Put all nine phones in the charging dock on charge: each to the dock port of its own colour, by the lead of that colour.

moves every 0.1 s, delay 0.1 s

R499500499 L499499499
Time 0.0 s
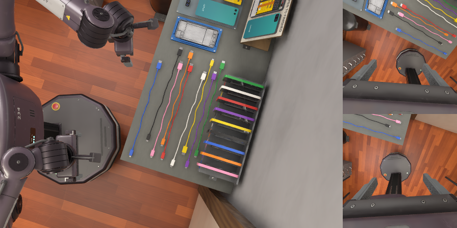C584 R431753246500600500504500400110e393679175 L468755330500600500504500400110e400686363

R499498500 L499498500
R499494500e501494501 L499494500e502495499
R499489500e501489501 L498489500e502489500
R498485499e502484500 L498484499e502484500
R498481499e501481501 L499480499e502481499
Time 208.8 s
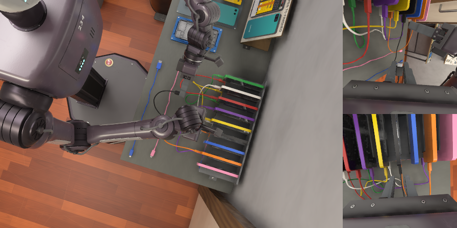C584 R525800270526596494466504406023e424763261 L510795298475558422482418445016e487739413

R462482522506509479500
R466486525509507480500
R470490532512503480500
R472492540517499479500e485472450
R477495541518497480500
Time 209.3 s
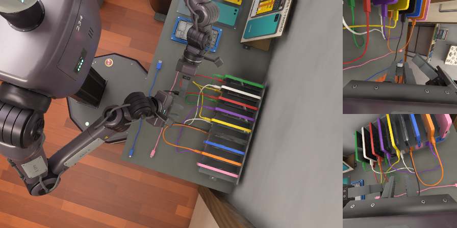C584 R505792287565576507463539415023e400751226 L510795298475558422482418445016e487739412

R484499537515497483500
R497505527510498489500
R510511516505499495500
R514511508
R510507503500499499477
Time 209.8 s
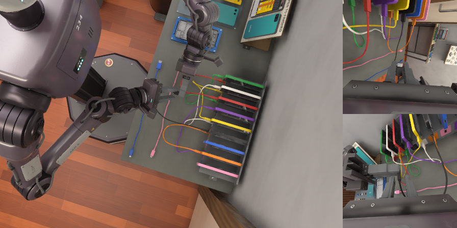C584 R504794300577561520474557422023e397752228 L510795298475558422482418445016e487739413

R504503501
R499501500500500500500
hold
hold
hold
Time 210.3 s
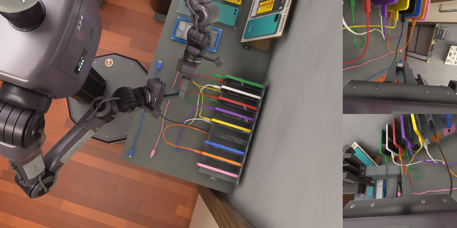C584 R506796301577561520475557422008e399753229 L510795298475558422482418445016e487739413

hold
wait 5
L500499501
hold
hold
L499499501500500500512
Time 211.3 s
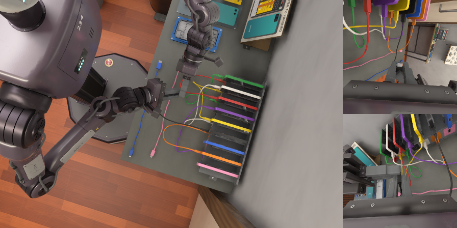C584 R507796301577561520475557422008e399753229 L510795298475558422482418445016e487739413

hold
hold
hold
hold
L500497502
L501495506
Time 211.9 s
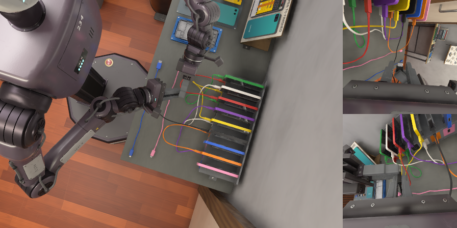C584 R506796300577561520475557422008e399753229 L510795298475558422483418445028e487739413

L503491513500498499500
L505488521501495499500
R502501500499500502500 L505491524501489499500
R508503500497499506500 L504499522502482498500e478484530
R518507498494498512500 L503504520503476497500
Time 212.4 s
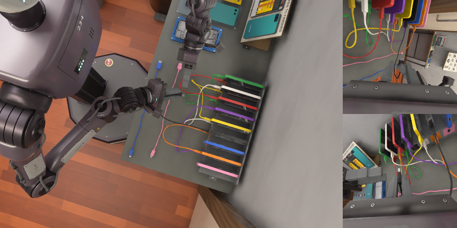C584 R507797300575563520473556421008e399753230 L513791308486559421488419442028e483734421

R527510495489498517500 L503507518503474496500
R530510493484498514500e546510519 L504509517503473496500
R530508492479499507500e556499506 L504509518503472496500
R528508492476499501500e565488496 L503508518503472496500
R524509493475498497500 L502508519503472496500
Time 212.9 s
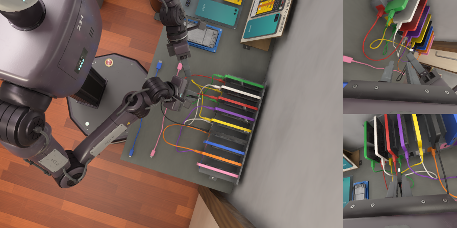C584 R523802297560580500467525409008e421757236 L516795318529563428514423438028e469727434

R520515492479498495500 L501509520504473497500
R514525493487499496500 L500509521504473498500
R507535495494499499500 L498511524505474503500
R502538494 L495514527505477509500
R501535491500500500500 L495515528505479513500e494504498
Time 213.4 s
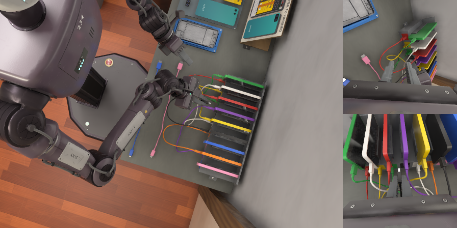C584 R532816294563575480469500405008e444750237 L516801331558569457545429446028e455732434

R502527487 L495516529505480517500
R503517488 L495516529504480518500
R503509492 L493516528504481518500
R501503496 L493513523503485514500
L495508517502490510500e474517486
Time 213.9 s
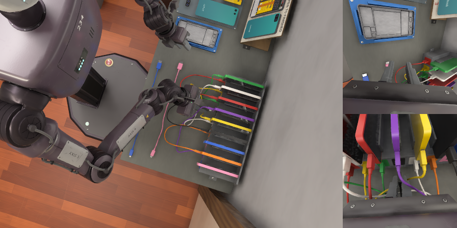C584 R534827289563575479469500405008e442753239 L514810347544588483581453465028e450733433

R499500499 L496504509502494506500e476516485
L497502503e489509491
Le498503497
hold
hold
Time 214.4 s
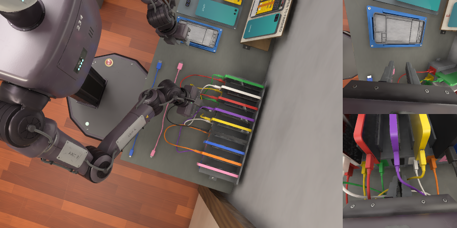C584 R534827289563575479469500405008e442752239 L513812351539591488587460471028e442738429

hold
hold
L498499498
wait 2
L499499499
R502499499
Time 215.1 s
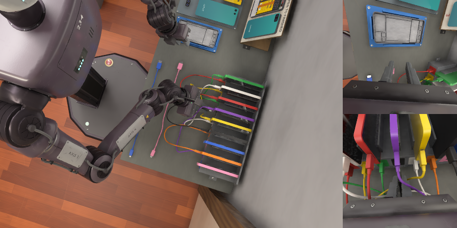C584 R534827289563575479469500405008e442752240 L513812351539591488587460471028e442738429

R505499498
R508499497
R510499496
R511499496e506498502
R512499496
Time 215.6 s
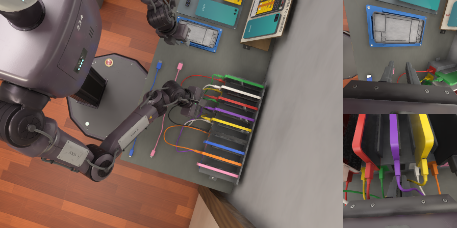C584 R538827287563575479469500405008e443752241 L513811351539591488587460471028e442738429

R513500495
R516499494
R519499493
R519499493
hold
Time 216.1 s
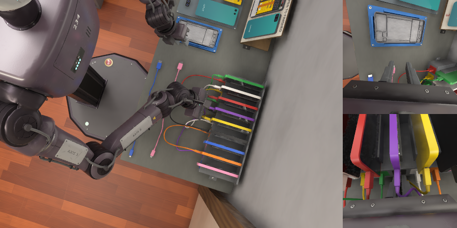C584 R540827287562575480470499405008e445752242 L512811351539591488586459471028e442739428

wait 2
R515499494
R510499496
R504499498
R500499499
R498499500
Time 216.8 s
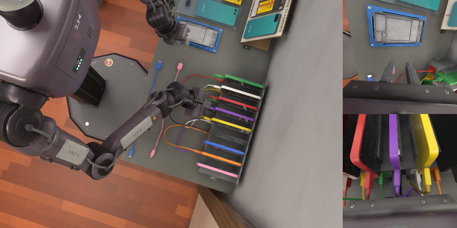C584 R540827287563575480469500405008e444752242 L513811351539591488587459471028e442739428

R498499500
hold
hold
hold
R498499500501500500510
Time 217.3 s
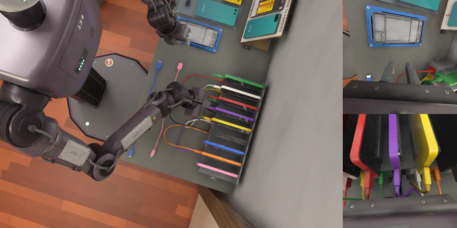C584 R540827287563575479469500405008e444752241 L513812351539591488587460471028e442738429

R497499500501500500509
hold
hold
R498498499
R496495500
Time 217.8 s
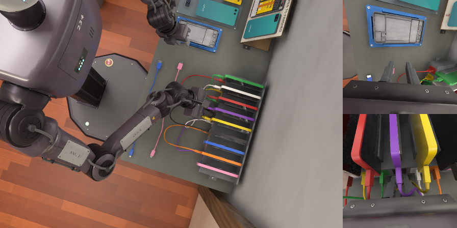C584 R540827287563575480469500405017e444752241 L513811351539591488587460471028e442738429

R491489501
R482477505
R473467507 L498500499
R467465506501502499500e499490478 L498503495500500502500e493513487
R466468502504506498504 L498509490501500505500e487525473
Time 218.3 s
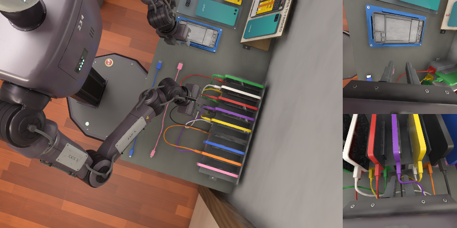C584 R532817289563575480469501405017e441751235 L513812351539591488587460471028e442738429

R470479493509511497500 L497516483503500508500e490534460
R473490484514517496500 L497520478504500511500e497535452
R475497477517521495500 L497517480503500510500e501527458
R476500476518522495500 L498511486502500506500e501517471
R477501476518522495500 L498505494501500503500e500509485
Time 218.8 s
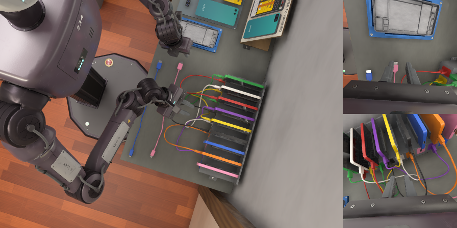C584 R516807284563575480448522418021e435747224 L512820342524597492592475469028e439753409

R476500476518523494500
R476500476518523495500
R476501475517523496500
R473501472514525498500
R471501470512526501500
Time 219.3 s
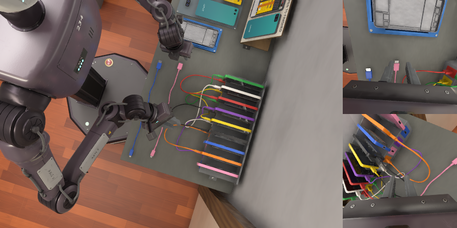C584 R503808271561576479423550460021e417747218 L512821341521597493592478469028e438756406

R470502469511527503500e477494494
R469503469510527504500e475494496
R470503470510527505500e466497502
R472505473510525507500e458502513
R479513481508518510500
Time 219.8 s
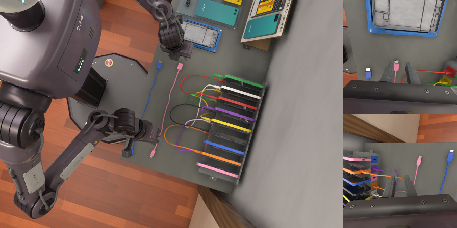C584 R487809254543585469414549514021e401744217 L512822340521597493592478469028e439755406

R486521487506512512500
R491523491505508513500
R497521495504503512500
R499516499502500509500
R499507500501500504500
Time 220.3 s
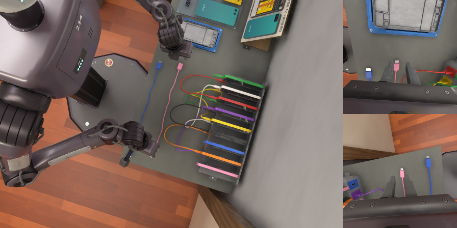C584 R480820247516595473411526538021e387754239 L512821341521597493592478469028e439756405

hold
hold
hold
hold
hold
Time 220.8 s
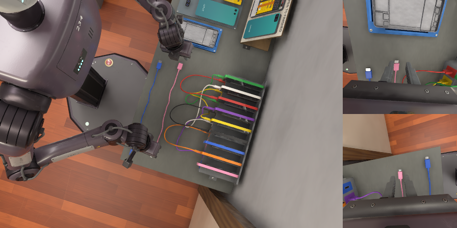C584 R479822247513596474410522538021e387755241 L512821340521597493592477469028e439755406

R501499501 L500501502
L500501502
hold
hold
L500502500502500504500
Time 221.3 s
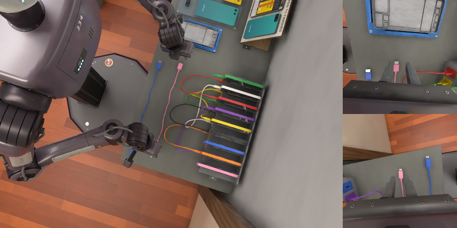C584 R480821247513596474410522538021e388755241 L512822341521597493592478469028e439755406

L500507500503501509500
L499512495504501513500
L496515491504501514500
L496516490503501510500
L496516492
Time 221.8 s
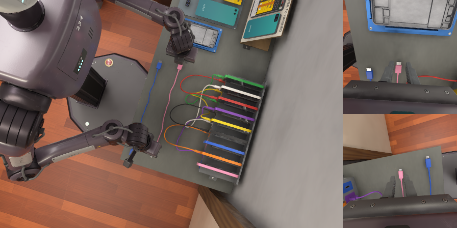C584 R480822247513596474410522538021e388755241 L512828338502600499594498467028e438762385

L497512497
L498508501
L499504501500500500500
hold
hold
